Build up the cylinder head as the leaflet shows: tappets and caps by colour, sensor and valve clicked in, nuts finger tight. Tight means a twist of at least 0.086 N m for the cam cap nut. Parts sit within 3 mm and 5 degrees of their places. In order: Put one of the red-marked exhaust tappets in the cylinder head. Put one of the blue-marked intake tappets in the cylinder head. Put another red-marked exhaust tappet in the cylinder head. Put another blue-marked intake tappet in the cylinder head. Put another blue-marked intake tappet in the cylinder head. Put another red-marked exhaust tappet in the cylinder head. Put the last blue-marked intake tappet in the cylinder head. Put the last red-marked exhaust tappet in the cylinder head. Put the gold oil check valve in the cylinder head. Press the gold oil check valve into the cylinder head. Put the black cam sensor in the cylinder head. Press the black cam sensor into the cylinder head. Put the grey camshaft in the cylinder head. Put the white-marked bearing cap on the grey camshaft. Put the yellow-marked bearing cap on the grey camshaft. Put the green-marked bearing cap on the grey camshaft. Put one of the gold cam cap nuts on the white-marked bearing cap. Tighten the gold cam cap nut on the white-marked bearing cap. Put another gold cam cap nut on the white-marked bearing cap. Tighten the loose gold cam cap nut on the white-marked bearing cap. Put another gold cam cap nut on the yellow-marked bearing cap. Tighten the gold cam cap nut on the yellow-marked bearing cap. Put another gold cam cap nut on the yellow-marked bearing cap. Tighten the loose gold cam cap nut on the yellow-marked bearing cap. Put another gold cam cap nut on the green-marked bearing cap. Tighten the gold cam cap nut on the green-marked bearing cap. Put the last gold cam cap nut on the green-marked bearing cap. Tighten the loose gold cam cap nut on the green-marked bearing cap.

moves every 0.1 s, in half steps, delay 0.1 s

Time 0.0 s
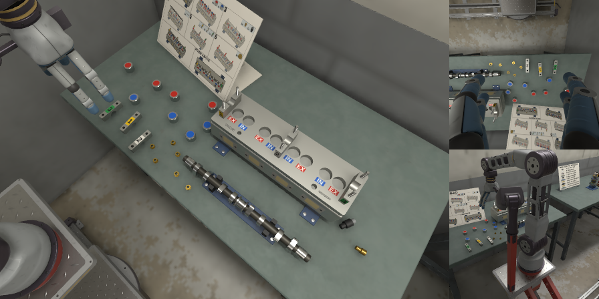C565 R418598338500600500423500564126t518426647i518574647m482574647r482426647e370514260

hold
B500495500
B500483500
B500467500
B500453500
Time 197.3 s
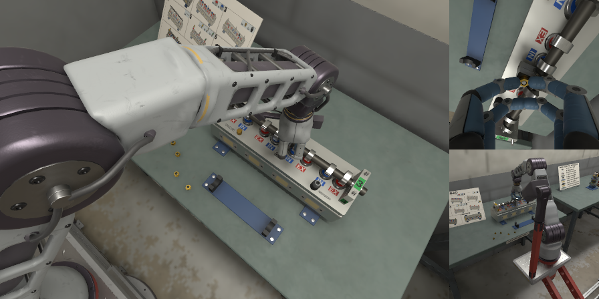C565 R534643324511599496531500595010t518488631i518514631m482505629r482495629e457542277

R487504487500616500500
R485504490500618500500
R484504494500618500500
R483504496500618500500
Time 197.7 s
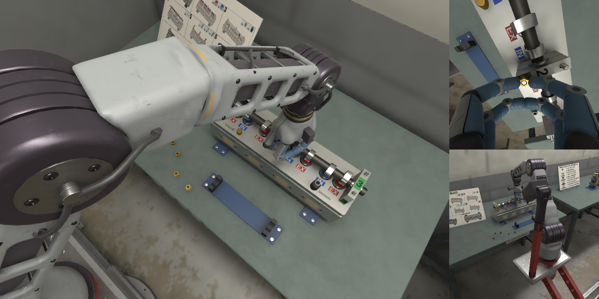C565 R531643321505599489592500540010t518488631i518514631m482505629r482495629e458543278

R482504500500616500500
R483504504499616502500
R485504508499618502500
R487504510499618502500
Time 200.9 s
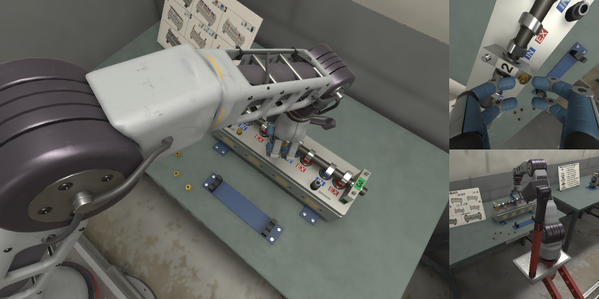C565 R524641325487599500502500400023t518480631i518519631m482519630r482481630e460545276

R507496482499380502500
R510498485499380502500
R515500489499380502500
R516500490499380502500
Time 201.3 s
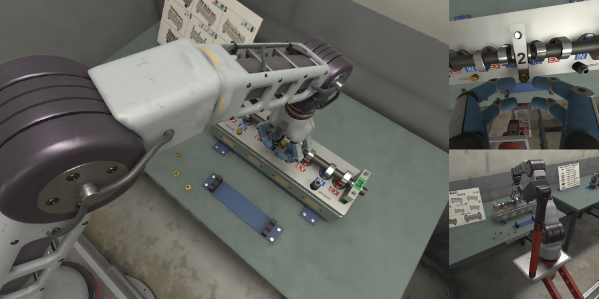C565 R526641321491599489578500438023t518480631i518519631m482519630r482481630e460545278

R518500494497380500500
R517498499498380499500
R517500504498380499500
R516500506498380499500
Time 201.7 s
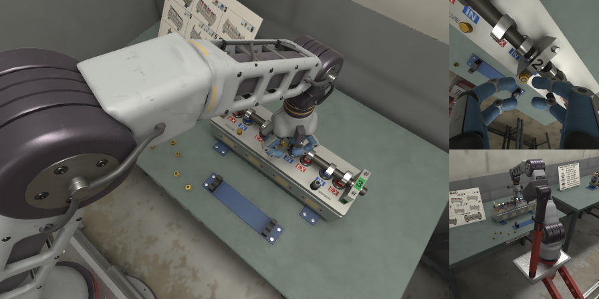C565 R530641321503599485598500520023t518480631i518519631m482519630r482481630e458544279

R515500510498380499500
R514498512498380499500
R508500515498382499500
R506500515500386497500
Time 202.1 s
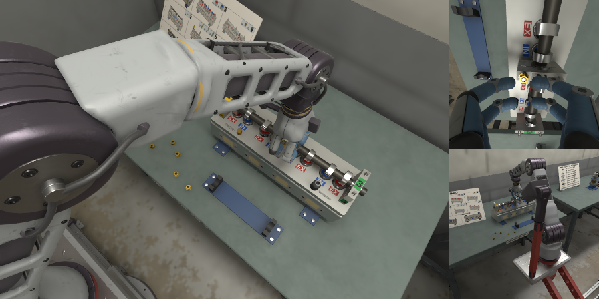C565 R534641323515599492547500588023t518480631i518519631m482519630r482481630e455542278

R503502515500390497500
R500502516500394497500
R497504516500394497500t500504500i500496500m500496500r500503500
R493504515501394498500t500505500i500495500m500495500r500504500
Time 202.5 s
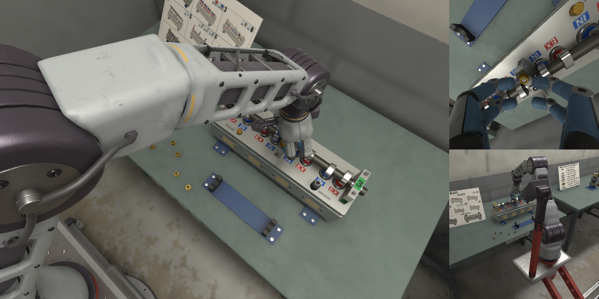C565 R534641327518598505470500595022t518480631i518519631m482519630r482481630e454539275

R491506514501396498500i500495500m500495500r500504500
R489504509501396498500t500503500i500495500m500495500r500504500
R488504508501402498500t500503500i500495500m500495500r500504500
R491502505500436500500t500503500i500498500m500495500r500504501
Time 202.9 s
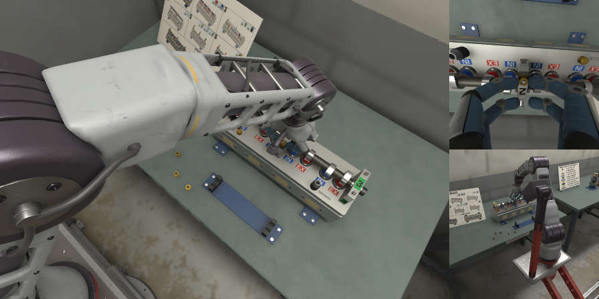C565 R532642330510598517413500549011t518486631i518513631m482513630r482486630e455539273

Rt500499499i500500499m500495500r500504500
Rt500499499m500495500r500505500
Rm500495500r500505500
Rr500505500
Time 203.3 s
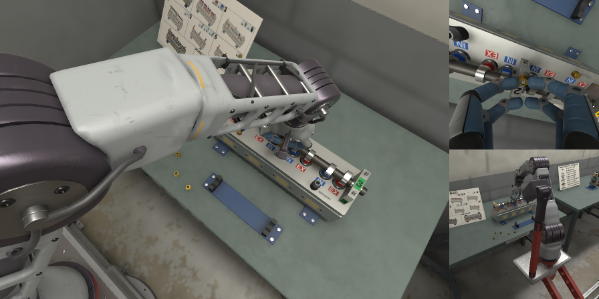C565 R531642330506598518405500531011t518485630i518513630m482507631r482491630e456540273

R501500498500506500500t500501500i500499500m500499499r500501499
R505500497500540500500t500510495i500486493m500487491r500513491
R511500493500578500500t500519488i500475482m500475479r500524480
R512500492500598500500t500518488i500473480m500474478r500525479
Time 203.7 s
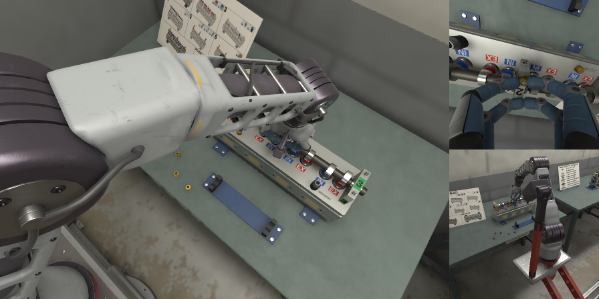C565 R531642330510598517413500549008t518488630i518512630m482505630r482493630e455539273

R510500488501602498500t500519487i500472478m500473477r500527478
R507502488501602498500i500471478
R506502487500602500500t501519486i500470476m500473477r500527478
R504502485500602500500t501520485i500470475m500473476r500527477
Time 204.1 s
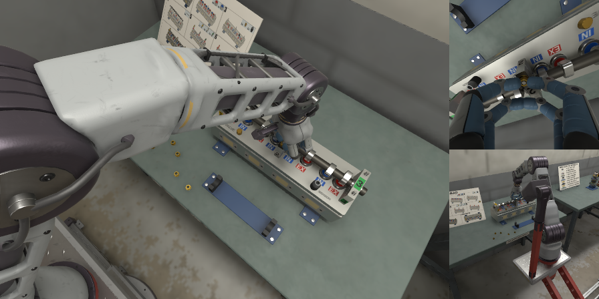C565 R534642327519598506469500595007t518489630i518512630m482504629r482494629e453539274

R500502484500606500500
R496502483500608500500i500469474m500472475r500528476
R493502484500614500500t498521484i500468473m500471474r500529475
R489502485500618500500
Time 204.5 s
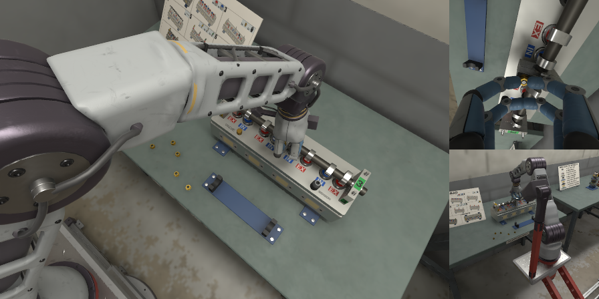C565 R534642323518598491544500590007t520489630i518512630m482504629r482494629e454541277

R487502487500620500500t499522483i500467471m500470472r500530473
R485502490500622500500
R484502494500624500500
R483502496502622501500
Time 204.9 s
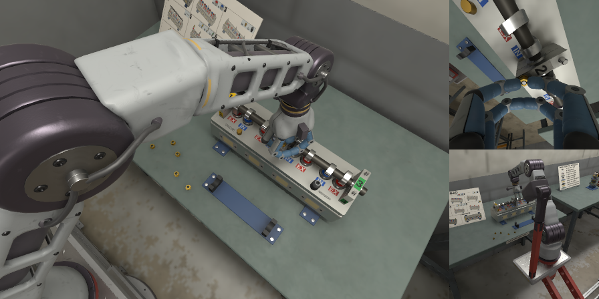C565 R530642321505598481597500523007t516489630i518512631m482504630r482494629e457544280

R483502501502622501500
R483502504499622502500
R485502508499622502500
R487502510502622501500
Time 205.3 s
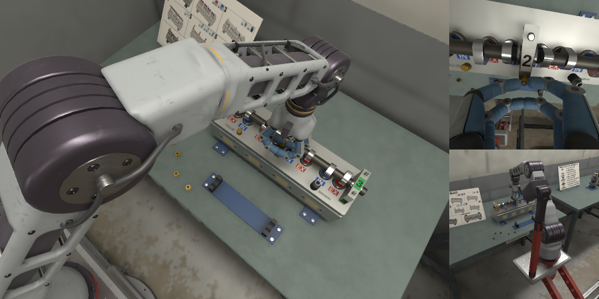C565 R526642322488598484580500440007t516489630i518512631m482504630r482494629e461548281

R490502512502624501500
R493502515502624501500
R497502516502622501500
R500502516502622501500
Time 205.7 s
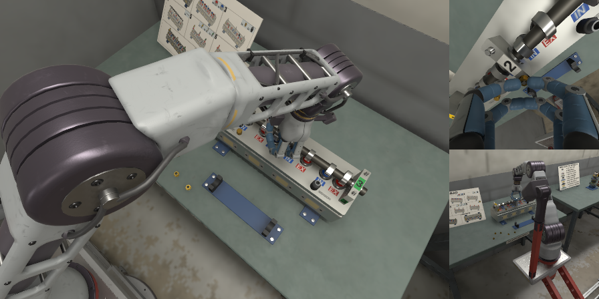C565 R525642325481598500503500400007t516488630i518512631m482504630r482494629e463548278

R504502517502624501500
R508502515502622501500t502522483i499468472m500471473r500529474
R507502511502592501500t501511493i499482489m500484489r500516489
R502502504500544500500t499500500i500499500m500499500r500501500
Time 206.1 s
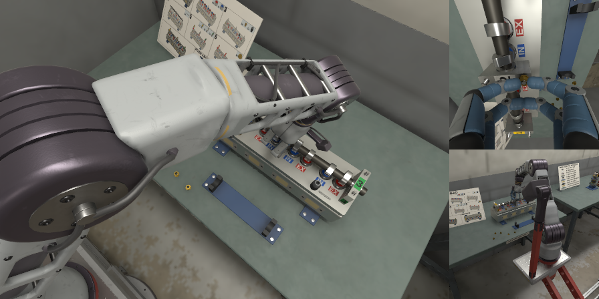C565 R526642329487598515426500433007t517489630i518512631m482504630r482494629e461545275

Rt500499500i500500499m500500501r500500501
Rt500499500i500501500m500500499r500500499
R499502502502500501500t500499500i500501500m500500499r500500499
Rt500498500i500502500m500501499r500500499
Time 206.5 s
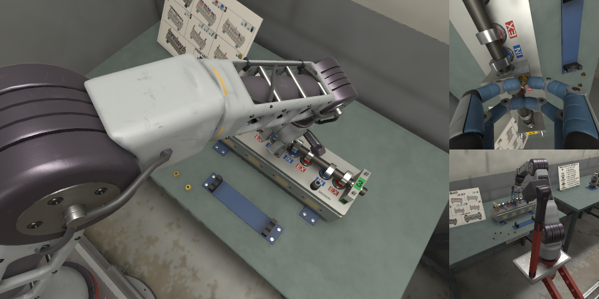C565 R526642329489598516419500441010t517487630i518513631m482506631r482492630e460543274

Rt500494501i500506500m500505500r500495500
Rt501489502i500508500m500510500r500490500
Rt501492500i500505500m500512500r500490500
Rt501497499
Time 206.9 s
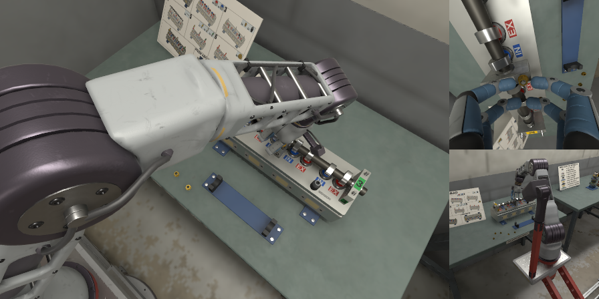C565 R526642329488598516419500441024t517479632i518519631m482512630r482486630e460544274

Rt501502499
Rt501503500
Rt500503500
Rt500502500
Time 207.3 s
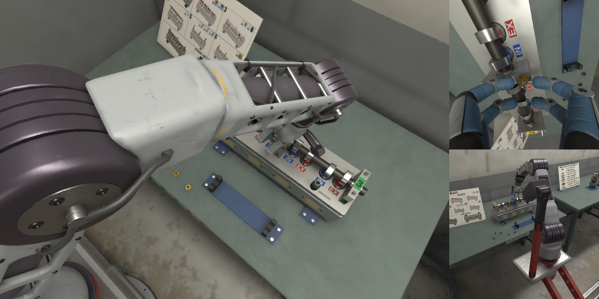C565 R526642329488598516419500441024t518480631i518520631m482519630r482481630e460544274

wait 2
R495498493500452500500
R491496489500402500500
R490496487500380500500
R493494484498380499500
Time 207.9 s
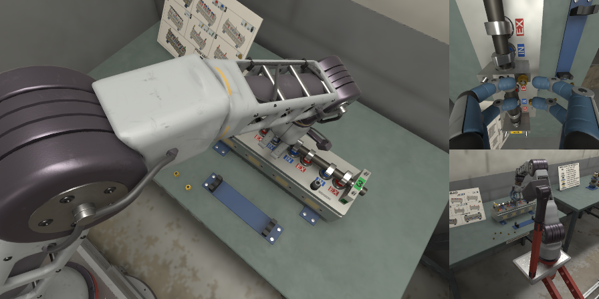C565 R525642328484598512444500417023t518481631i518520631m482519630r482481630e462545275

R498494480498380499500
R503496481500380500500
R506498484500380500500
R509498486500380500500
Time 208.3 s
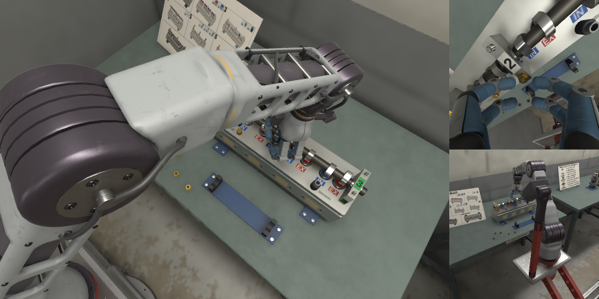C565 R524641324481598495528500404023t518481631i518520631m482519630r482481630e463548278

R512500489500380500500
R515500489498380499500
R516500493498378499500
R518500497500378500500
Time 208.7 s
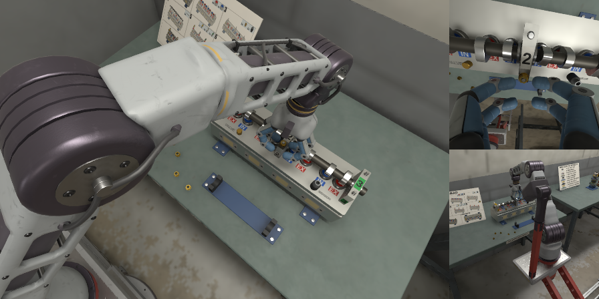C565 R527641321492598482592500460023t518481631i518520631m482519630r482481630e461547280

R517500501500380500500
R516500506498380499500
R515498510498380499500
R514500512500380500500
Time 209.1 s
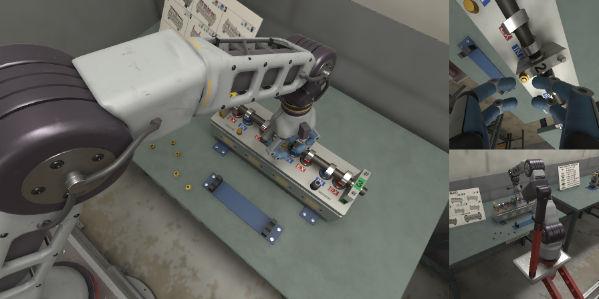C565 R531641321509598482589500545023t518481631i518520631m482519630r482481630e457544280

R510500513500382500500
R507500514500384500500
R503502515500388500500
R500502516500392500500
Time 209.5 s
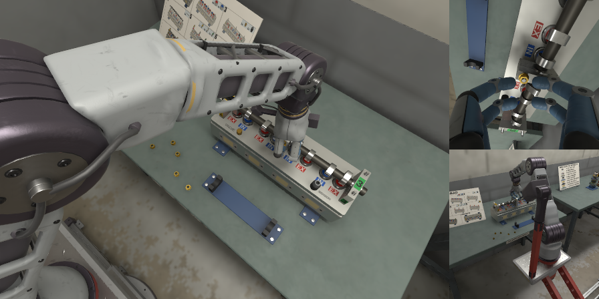C565 R534641324519598495524500597023t518481631i518520631m482519630r482481630e454540277

R497506516500396500500t500504500i500496500m500496500r500503500
R496504515500398500500t500505500i500495500m500495500r500504500
R493504512500400500500i500495500r500504500
R489504509500398500500t500503500i500495500m500495500r500504500
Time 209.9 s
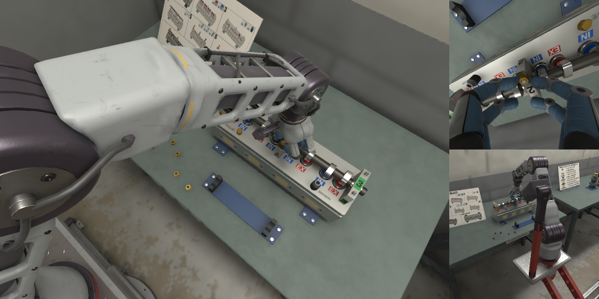C565 R533642328517598510449500586017t518484631i518517631m482516630r482483630e454539274

R488504508500400500500t500503500i500495500m500495500r500504500
R492504506500432500500t500503500i500495500m500495500r500504500
Rt500498500i500500499m500495500r500504501
Ri500500499m500495500r500504500
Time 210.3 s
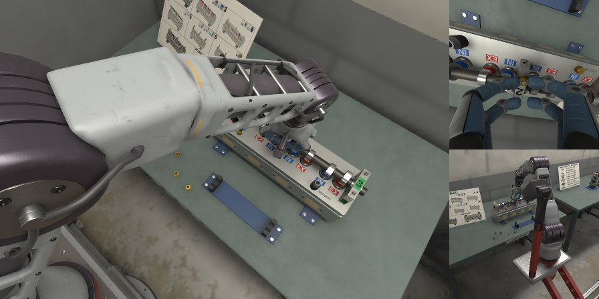C565 R531642330508598518408500538010t518487631i518513631m482511630r482488630e456539273

R500502500502500501500m500495500r500505500
Rm500496500r500505500
R501500498500504500500t500504498i500496498m500496498r500504498
R505500497500538500500t500513493i500483490m500484488r500516488
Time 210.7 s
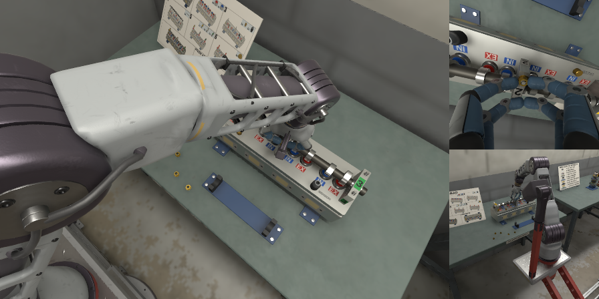C565 R531642330507598519407500536012t518485631i518513630m482506631r482492631e456540273

R511500493500578500500t500515491i500479486m500480484r500520484
R511500491500598500500
R509500489500602500500t500514491i500477485m500479484r500521484
R507502488500602500500t500515491i500476484m500479484r500521485
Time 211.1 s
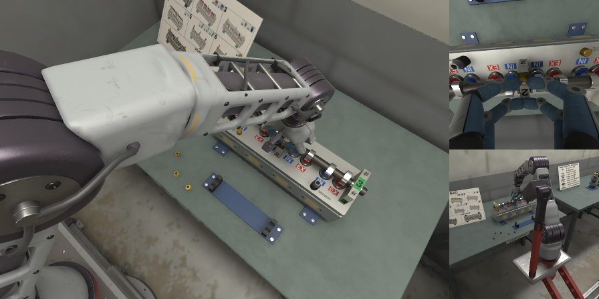C565 R533642329514598513433500574007t518488629i518512630m482504629r482494629e454539273

R504502485500604500500t500515490i500476483m500478483r500522484
R503502484500604500500t500516490i500475483
R500502484500608500500t501516489i500474481m500477482r500523483
R496502483500614500500
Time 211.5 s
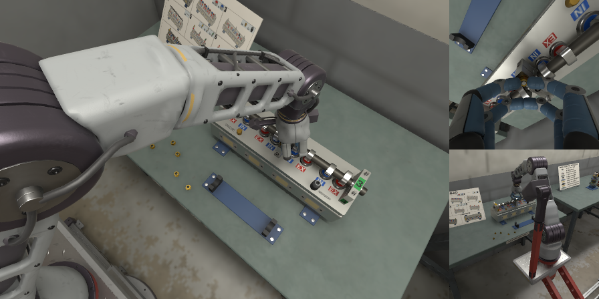C565 R534642325519598500501500600007t518489630i518512630m482504629r482494629e454539276

R492502485500618500500t500517488i500473479m500476480r500524481
R489502485500620500500
R486502488499620502500t499518487i500472478m500474479r500525480
R484502492499620502500
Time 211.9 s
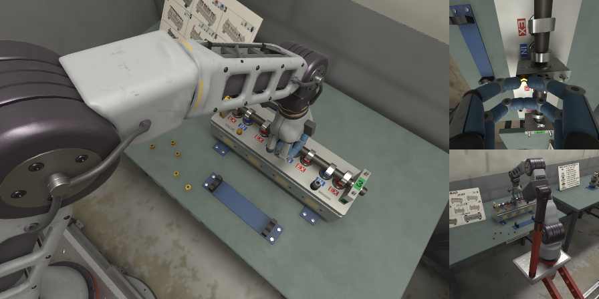C565 R532642322513598486576500565007t518489630i518512630m482505629r482495629e456543279

R483502496500622500500t501519486i500471476m500473477r500526478
R483502499500622500500
R482502503500620500500i500470475m500473476r500527477
R484502507500620500500t499520485i500469474m500472475r500528476
